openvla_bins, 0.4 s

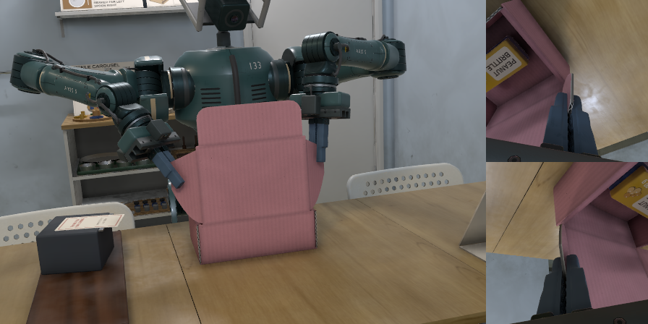R -119 33 1029, 62 75 -25, 53 -16 83, 2. L 146 -12 1077, -3 100 0, 81 2 -58, 2. Base. Camera 398, -6 -98 -21

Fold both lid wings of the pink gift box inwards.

135 127 138 128 182 134 1 119 128 135 119 74 120 0 128 128 128
